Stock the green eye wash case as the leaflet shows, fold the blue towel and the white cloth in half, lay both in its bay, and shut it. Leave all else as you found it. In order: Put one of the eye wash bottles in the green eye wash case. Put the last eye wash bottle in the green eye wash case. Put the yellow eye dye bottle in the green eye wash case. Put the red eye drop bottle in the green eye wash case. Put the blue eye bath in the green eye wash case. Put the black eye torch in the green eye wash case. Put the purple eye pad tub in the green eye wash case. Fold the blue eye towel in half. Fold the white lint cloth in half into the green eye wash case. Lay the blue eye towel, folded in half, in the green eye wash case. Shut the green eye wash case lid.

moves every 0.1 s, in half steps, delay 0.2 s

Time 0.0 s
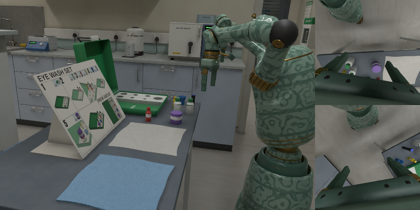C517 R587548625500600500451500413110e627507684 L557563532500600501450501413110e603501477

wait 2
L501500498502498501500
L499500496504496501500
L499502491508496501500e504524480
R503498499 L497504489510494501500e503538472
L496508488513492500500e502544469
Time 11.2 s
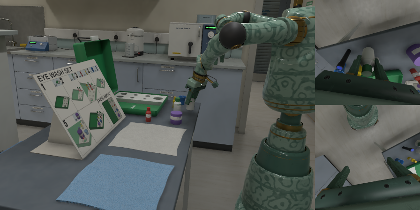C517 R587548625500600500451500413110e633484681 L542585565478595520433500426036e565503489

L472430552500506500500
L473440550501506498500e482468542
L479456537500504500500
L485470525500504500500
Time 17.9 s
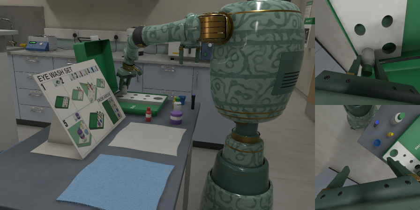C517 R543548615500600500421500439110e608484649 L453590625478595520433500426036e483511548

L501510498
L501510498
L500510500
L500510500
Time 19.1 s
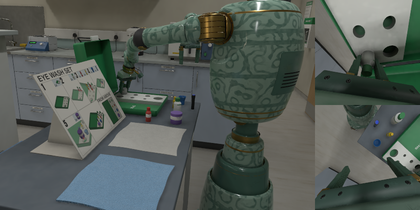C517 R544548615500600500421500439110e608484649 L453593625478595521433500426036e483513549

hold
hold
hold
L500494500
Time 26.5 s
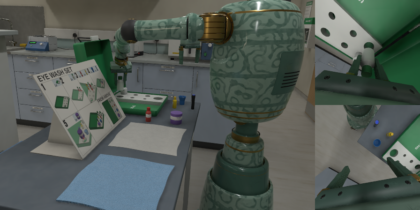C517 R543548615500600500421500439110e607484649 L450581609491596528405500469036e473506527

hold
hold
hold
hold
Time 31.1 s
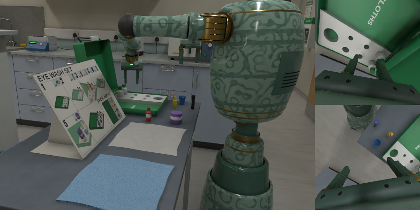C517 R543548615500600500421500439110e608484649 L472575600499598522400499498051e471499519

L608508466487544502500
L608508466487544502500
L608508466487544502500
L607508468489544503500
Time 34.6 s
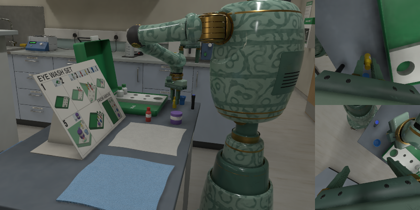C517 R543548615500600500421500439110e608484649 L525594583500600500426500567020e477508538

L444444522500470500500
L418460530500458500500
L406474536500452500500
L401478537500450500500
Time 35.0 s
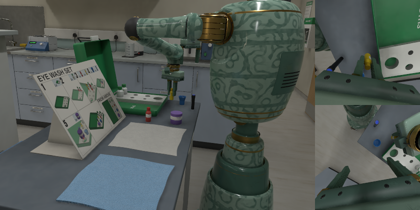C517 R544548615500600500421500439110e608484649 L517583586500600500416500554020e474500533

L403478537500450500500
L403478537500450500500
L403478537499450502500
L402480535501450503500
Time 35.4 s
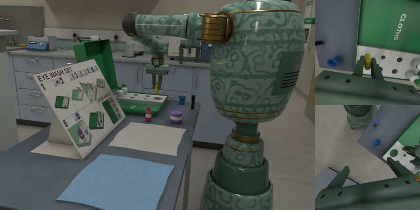C517 R543548615500600500421500439110e608484649 L496579594501600500402501521020e473497530

L404484536501450503500
L411496534501454503500
L432522526499464502500
L457546515499476502500
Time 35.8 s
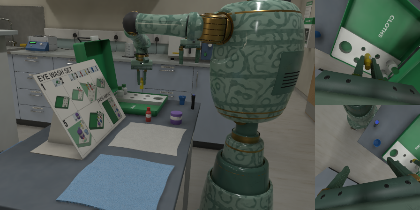C517 R543548615500600500421500439110e608484649 L476575602501600500401501484020e475497534

L479550506
L493538502502498501500
L502520501502500501500
hold
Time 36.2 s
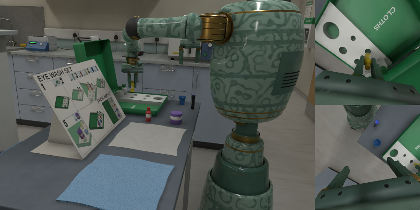C517 R543548615500600500421500439110e608484649 L467583605500600500405500470020e476504538

hold
hold
hold
L502502494
L504506493e499496502
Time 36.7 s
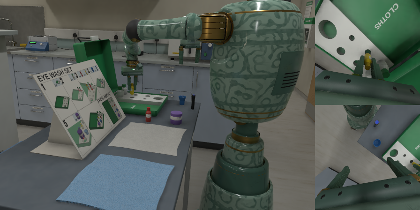C517 R543548615500600500421500439110e608484649 L467585605500600500405500470020e476504538

L504508493
L504508493
L505508491498500499500
L504508495
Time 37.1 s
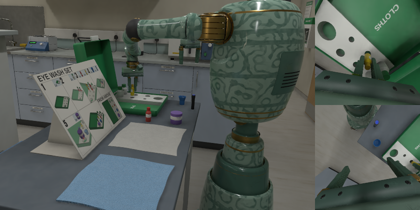C517 R543548615500600500421500439110e608484649 L468587604500600500405500470020e476504538

L500508500
L499510502
L499508504
L499508504
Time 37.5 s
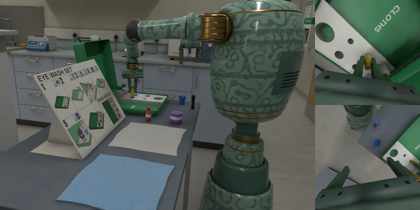C517 R543548615500600500421500439110e608484649 L468589604500600499405500470020e477505538

L499510502
L501510498
L501510498
L501510498
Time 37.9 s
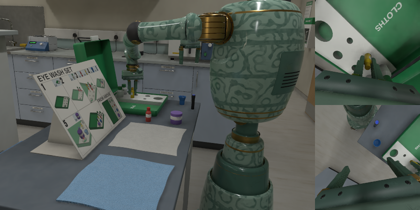C517 R543548615500600500421500439110e608484649 L468591604500600499405500470020e477507539

L501510498
L501510498
L501510498
L503510499
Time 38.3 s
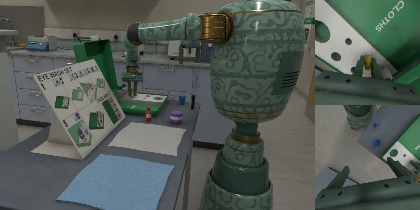C517 R543548615500600500421500439110e608484649 L468594604500600499405500470020e477508539

L503510499
L503512499
L500500500
hold
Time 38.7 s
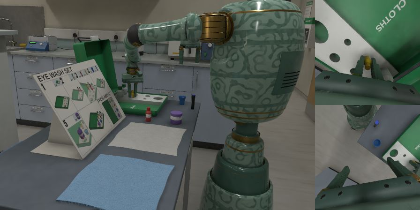C517 R544548615500600500421500439110e607484649 L468595604500600500405500470020e478509539

hold
hold
hold
hold
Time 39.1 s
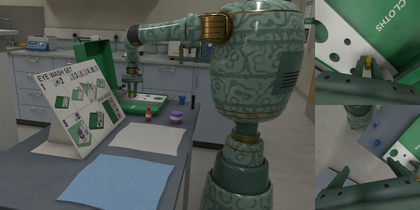C517 R543548615500600500421500439110e608484649 L468595604500600500405500470020e478509539

L503500499500500500514
hold
hold
hold
L500496500
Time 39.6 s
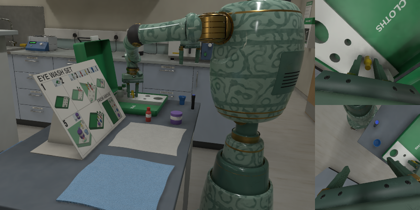C517 R543548615500600500421500439110e608484649 L468595604500600500405500470034e478509539

L500486500
L500470500
L501446498
L502428494500502500503
L508434471504512501500
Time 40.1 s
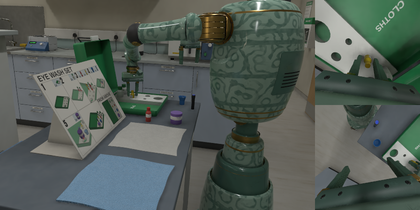C517 R543548615500600500421500439110e608484649 L468591604500600500405500470034e476505538

L516454440506524502504
L520476414508534501500
L525492401510538501503
L526500397511540499500e487498375
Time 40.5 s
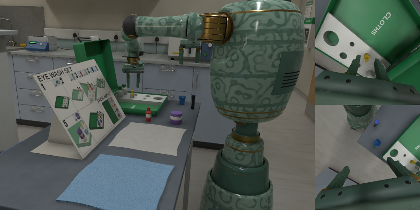C517 R543548615500600500421500439110e608484649 L470579596499600503402500481040e472499523

L528502398511540499504e497500381
L528502396511542497500
L528504396509540497503
L529502394509540497500
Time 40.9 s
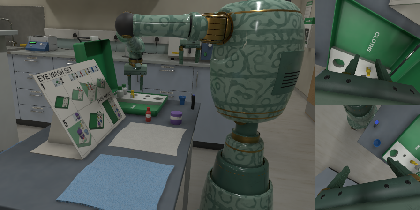C517 R543548615500600500421500439110e608484649 L476578575501599512400499510047e471499497

L531502394509540497504
L530502396508542494500
L530502396509542492503
L530502398509540492500
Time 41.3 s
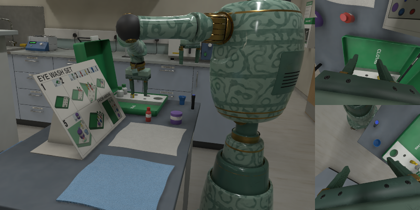C517 R543548615500600500421500439110e608484649 L482579553507598519408499538054e479501471

L528502404506536494500
L523502423504528495500e556502434
L516500446504520495500e540504454
L507500473e522504478
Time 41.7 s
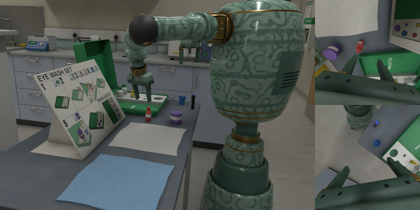C517 R543548615500600500421500439110e608484649 L488579533517596522422499562057e492501452

L501500490501504498500
hold
hold
L503508503
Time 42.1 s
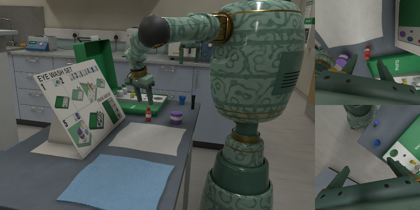C517 R543548615500600500421500439110e608484649 L489579528520595522426500567057e496502449

L506520506500500500494
L511536512
L513550517497500501495
L515554520
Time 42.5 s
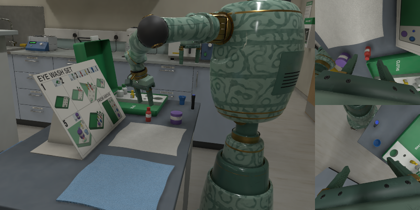C517 R543548615500600500421500439110e608484649 L490582529520595522426500567052e493502452

L513552517499500502497
L511540512
L508526509
L504512506
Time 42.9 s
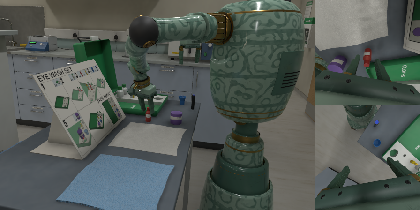C517 R543548615500600500421500439110e608484649 L493593533520596521426500567044e486503460

L502504501
hold
L501500498500500500475
hold
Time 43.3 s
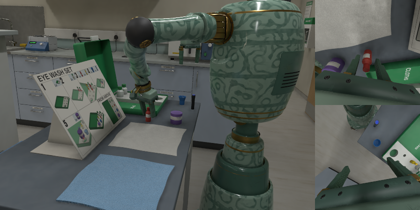C517 R543548615500600500421500439110e608484649 L493596533520596521426500567044e485503461

hold
hold
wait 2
R498512493503504503497 L500484500
R495526484507508504500 L497468501500498500500
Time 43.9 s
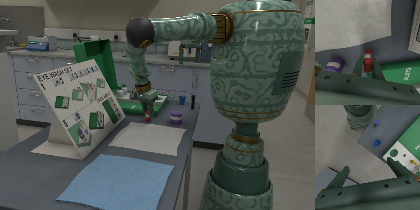C517 R543548615500600500421500439110e608484649 L493596533520596521426500567024e485503461

R490548472510516508500 L491448514500494500500
R488564460516522509481 L486438535501490498500
R484578453520526511500 L479450569501482498500
R482582452520526511492 L477470596500476500500
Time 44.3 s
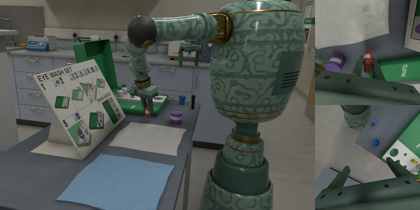C517 R542556611496600506416500446093e602489647 L492588535519596522424500565024e486502459

R484580454520526511500 L474480609502474501500
R487572458520524511497 L474482611502472501500
R492552468515518507500 L475484608502472501500
R495534477509512503500e473528472 L475484608501472503500e467492599
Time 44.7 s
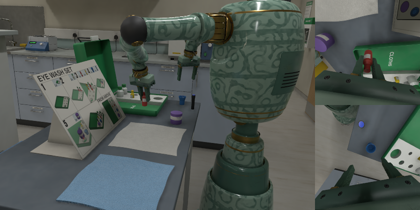C517 R539573601492597522407501462077e590497637 L487582555516596524414501552024e476502476

R497516491 L474484611501472503500e474490603
R501506498 L474484609502472501500e482492597
L475484608502472501500e489494596
L475484608502472501500e496492602
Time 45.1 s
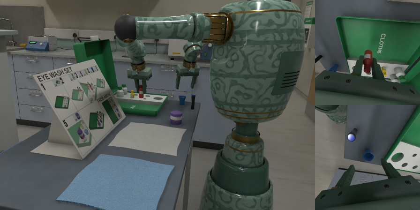C517 R537579597491596528405500470077e586501634 L481579578510596527406501533024e471501498

L472482609501472503500
L473484607501472503500
L474490605501472503500
R501498498 L476500597502474501500
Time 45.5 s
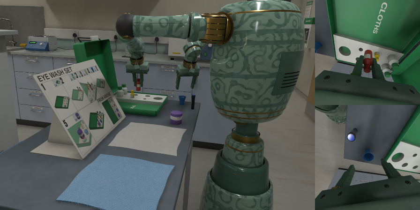C517 R537579597491596528405500469077e586501634 L476575600504596528401501513024e471499519

L482526574502480501500
L486550550501486503500
L491552522
L496540507
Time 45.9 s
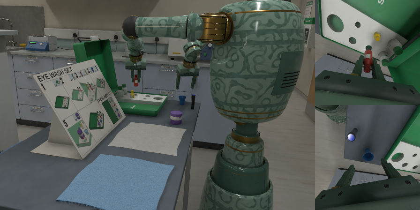C517 R537579597491596528405500469077e586501634 L472578619500596529400501497024e475504535

L499520497
L499506497500500500500
hold
hold
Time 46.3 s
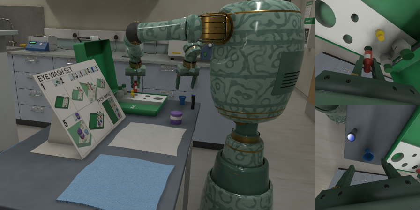C517 R537579597491596528405500469077e586501634 L471585621499596529400500495024e476507537

L501500498
L503504497
L504506495
L504508493
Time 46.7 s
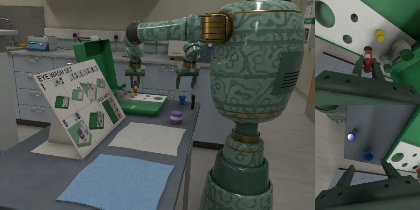C517 R537579597491596528405500469077e586501634 L471585621499596529400500495024e476507537

L504508493
L506508494
L503508499
L501510503
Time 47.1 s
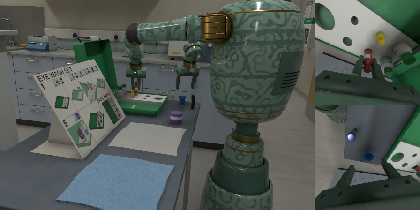C517 R537579597491596528405500469077e586501634 L472587620499596529400500495024e476508536

L500510506
L500508506
L499506504
L500508500
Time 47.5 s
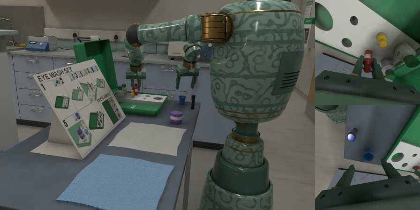C517 R537579597491596528405500469077e586501634 L472589621499596529400500495024e477509538

L501510498
L501512498e503498505
L501510498e503498505
L501508498499500502500
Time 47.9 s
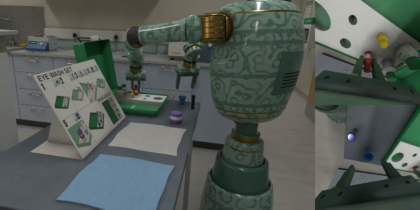C517 R537579597491596528405500469077e586501634 L472592621499596529400500495024e477510539

L501510498
L501512498
L501512498
L501510498
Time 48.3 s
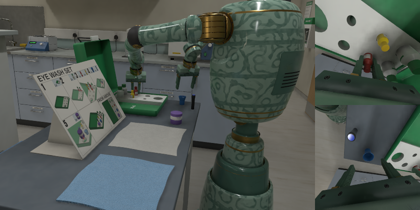C517 R537579597491596528405500469077e586501634 L472594621498596529400500495024e478511539

L501498498
hold
hold
hold
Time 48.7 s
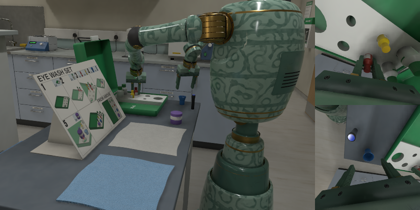C517 R537579597491596528405500469077e586501634 L471594621498596529400500495024e478511539

hold
hold
R499508502500500500497
R499520504
R497536508500500500493
